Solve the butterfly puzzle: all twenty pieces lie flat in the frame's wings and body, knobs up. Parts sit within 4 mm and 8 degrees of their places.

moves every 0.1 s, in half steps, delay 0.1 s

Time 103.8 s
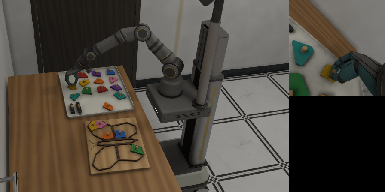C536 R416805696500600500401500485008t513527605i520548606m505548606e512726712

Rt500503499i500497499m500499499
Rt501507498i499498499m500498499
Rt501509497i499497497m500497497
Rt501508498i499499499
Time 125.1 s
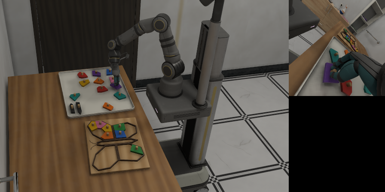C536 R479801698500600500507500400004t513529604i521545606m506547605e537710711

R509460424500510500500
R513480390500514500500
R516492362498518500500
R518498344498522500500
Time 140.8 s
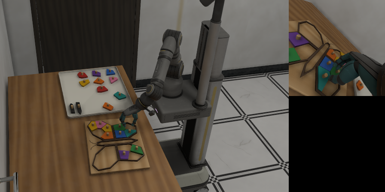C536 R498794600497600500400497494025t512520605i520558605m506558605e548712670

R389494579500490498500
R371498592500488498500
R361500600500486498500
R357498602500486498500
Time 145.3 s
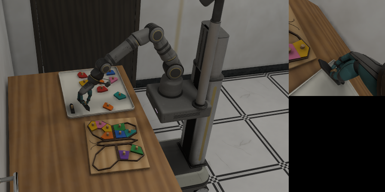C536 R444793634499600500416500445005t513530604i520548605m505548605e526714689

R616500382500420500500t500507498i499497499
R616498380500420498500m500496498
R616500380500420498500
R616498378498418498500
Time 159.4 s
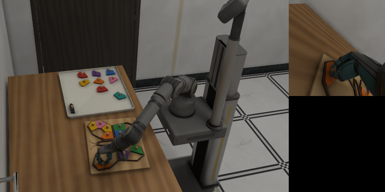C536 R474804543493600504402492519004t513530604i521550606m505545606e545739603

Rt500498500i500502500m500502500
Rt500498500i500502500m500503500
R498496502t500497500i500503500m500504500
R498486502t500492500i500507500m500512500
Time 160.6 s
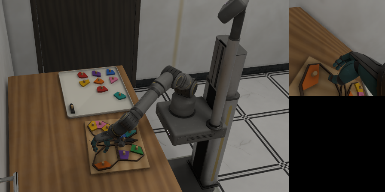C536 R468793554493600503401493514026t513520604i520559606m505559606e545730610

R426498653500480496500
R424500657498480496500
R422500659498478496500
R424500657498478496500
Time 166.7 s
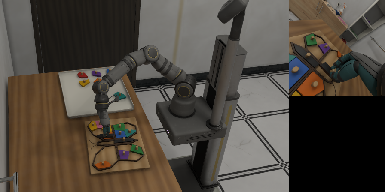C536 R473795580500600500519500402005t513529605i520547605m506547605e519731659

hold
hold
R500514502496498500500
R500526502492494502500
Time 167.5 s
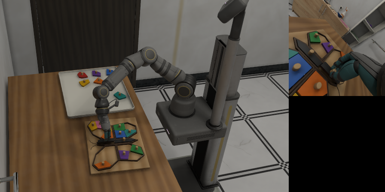C536 R474801579499600497522497403005t513529605i520547605m506546605e518734660

R500516502
R500510502t501508497i499497499
hold
hold
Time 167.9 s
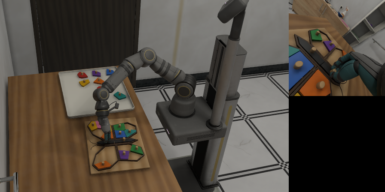C536 R474804579499600497522497403005t513529604i520547605m506546605e517735660

hold
Rt501506498i500497499m499498499
R500498500t500502500i500499500m500499500
R500496500t500499500i500501500m500501500
Rt500499500i500502500
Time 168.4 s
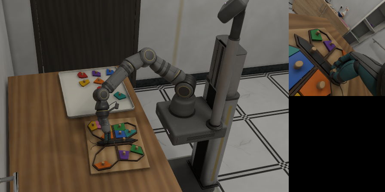C536 R474804579499600497522497403007t513528605i520547606m506547606e517735660

Rt500498500i500502500m500502500
R500496502t500498500i500503500m500503500
R500488502t500495500i499507500m500508500
R500474502t500493500i500509500m500510500
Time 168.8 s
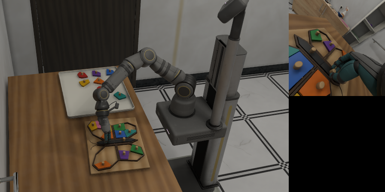C536 R474803579499600497522497403011t513526605i520550606m506549605e517735660

R500456506t500495500
R500442514500502500500i500504500
R499448538500508500500
R499462564500512500500
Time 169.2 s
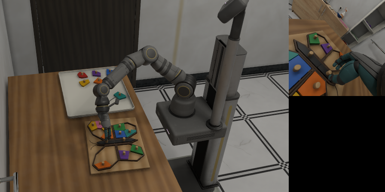C536 R474796580499600497522497402025t513521605i520558606m506558605e519733661

R499482602500518500500e545468567
R500492630502524500500e557468581
R500498654502528498500e569468587
R500500664502530498500
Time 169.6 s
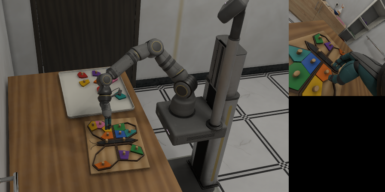C536 R474793597498600497511497401025t513520605i520558606m506559605e526727670

R500500670502530498500
R500500672502532498500
R498500672502532498500
R498500672502532498500
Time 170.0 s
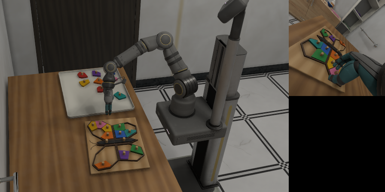C536 R474793628498600498491498400025t513520605i520558606m506559605e542721685

R498500672502532498500
R500500672502532498500
R500500672502532498500
R498500672502532498500
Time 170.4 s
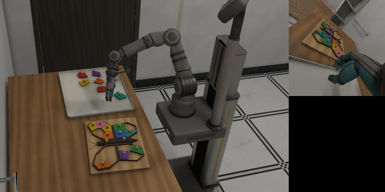C536 R474793653499600499475498403025t513520605i520558606m506559605e550721690

R498500672502532500500
R498500672502532500500
R500500672502532498500
R498500670502530498500
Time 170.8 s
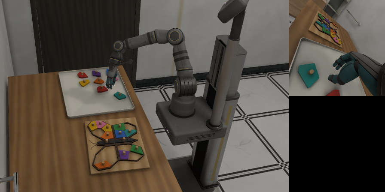C536 R473793682498600499457499410025t513520605i520558606m506559605e556723696

R498502662500530498500
R498502650502528498500
R500506626502524498500
R499510596502518500500
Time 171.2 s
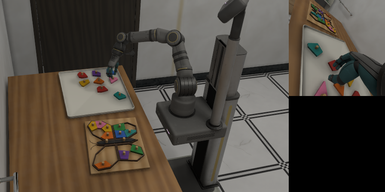C536 R473793709500600499443499418025t513520605i520558606m506559605e556729702

R499526560502512500500
R498538532
R498540512
R498532502
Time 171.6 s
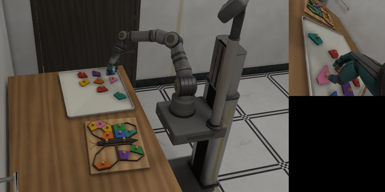C536 R473798719500600500437500422025t513520605i520558606m506559605e554734705

R500520500
Re504508506
hold
hold
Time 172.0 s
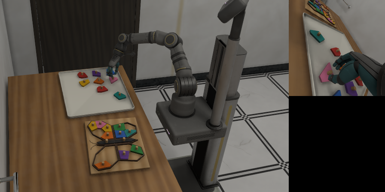C536 R473801719500600500437500422025t513520605i520558606m506559605e555735706

hold
R498498498
R498506498t500506500i500494500m500494500
R496522496
R496532496t500506500i500494500m500494500
R498528498t500505500i500494500m500494500
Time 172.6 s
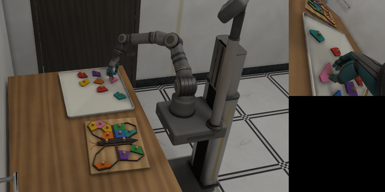C536 R473802719500600500437500422018t513524605i520554606m506555606e555736707

R498516500t500505500i500494500m500494500
R500508500t500505500i500494500m500494500
Rt500505500i500493500m500494500
Rt500503499i499497499m500498499
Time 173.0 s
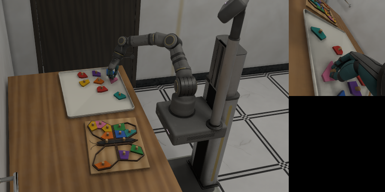C536 R473805719500600500437500422006t513529605i520548606m506548606e554737707

Rt500507497i499496498m499497498
Rt501508497i498497497
hold
Rt501506498i499499498m500499499
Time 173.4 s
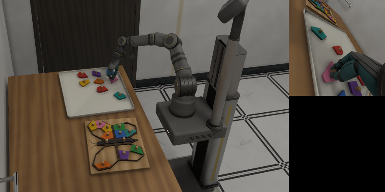C536 R473806719500600500437500422005t512529605i520546607m505547605e554737707

R498492498
R500482498t501504499i500497499
R500462496
R500442494
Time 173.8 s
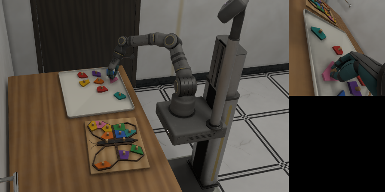C536 R473805719500600500437500422005t513530604i520548606m505547605e554737707

R498434480498502500500t500505499i499496499
R497440458498504500500
R497458424500506500500
R495478388500508500500
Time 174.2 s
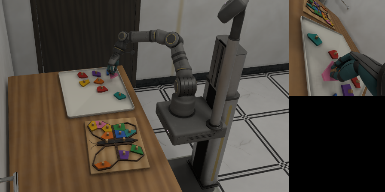C536 R473794715500600500436499423005t513530605i520548606m505547605e557730703

R494490358500508500500t501506498
R494498340498510500500i499496498m500498499
R496498330498512500500
R496500326500512500500e507448434
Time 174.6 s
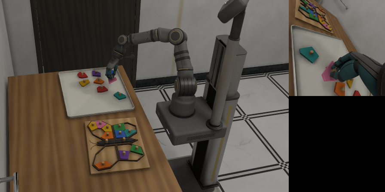C536 R472792696499600500433500426005t513530604i520548606m505548605e559722696

R496500324500512498500
R494500324500512500500
R494500326498512500500
R494498326498512500500
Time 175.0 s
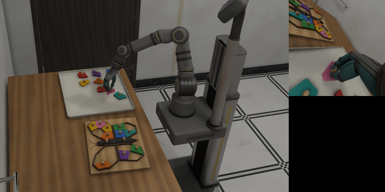C536 R471792663500600500427500432005t513530604i520548605m505547605e559712681

R494498326498510500500
R494498326500510500500
R496500326500512500500
R494498326500512500500
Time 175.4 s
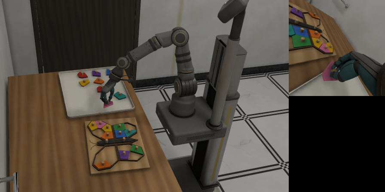C536 R470792635500600500423500436005t513530604i520548605m505547605e555709667

R494498326498512502500
R494496328498510502500
R494498328498510502500
R494498328498512500500
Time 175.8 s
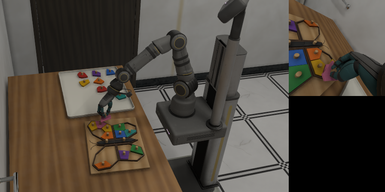C536 R470792610500600500419500441005t513530604i520548605m505547605e551709658

R494500326500512500500
R494500326500512500500
R494500330500512502500
R494500340500512502500
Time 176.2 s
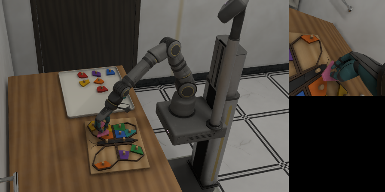C536 R469792581501600500416501446005t513530604i520548605m505547605e543712645

R496502360500510502500
R497508390500508502500
R497514424500506502500
R497518458
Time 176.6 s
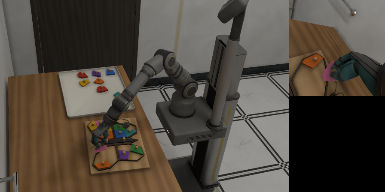C536 R468792555500600500412500452005t513530604i520548605m505547605e536722627

R498516482
hold
hold
hold
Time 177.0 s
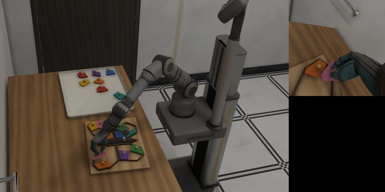C536 R468795551500600500412500453005t513530604i520548605m505547605e536724625

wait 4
R498498504t500506498
hold
hold
hold
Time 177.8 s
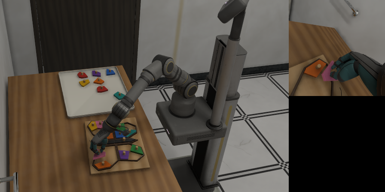C536 R468795551500600500412500453005t513530604i520548605m505548605e536724625

R502516502504494504500e496504502
R504532502506488508500
R504542502508488508500
R504538502504492506500
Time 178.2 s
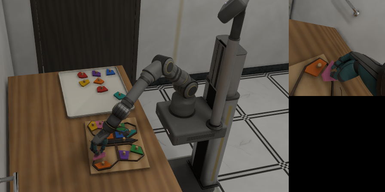C536 R468798551497600502414499449005t513530604i520548605m505548605e535724625

R502530502
R500522502
R496516500
R494510498
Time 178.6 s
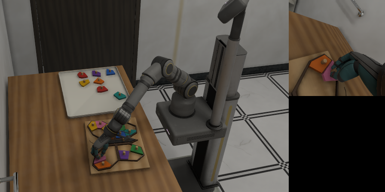C536 R469803551495600503415498448005t513530604i520548605m505548605e535725624

hold
hold
hold
R496500502
R494500502
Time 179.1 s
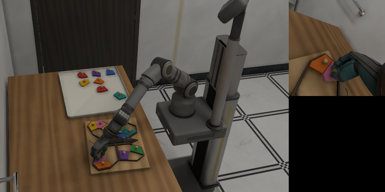C536 R468804551495600503415498448005t512530604i520547605m505547605e534726623

hold
hold
hold
Rt500505499m500499500
Rt500502500i500499500m500499500
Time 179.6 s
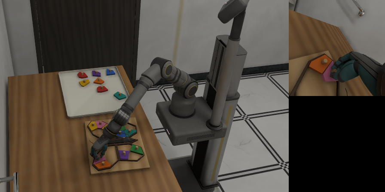C536 R468804551495600503415498447005t512529604i520547605m505547605e534726623

R496498502t500499500i500501500m500501500
Ri500502500m500502500
Rt500499500i500502500m500503500
R500496500t500498500i500503500m500503500
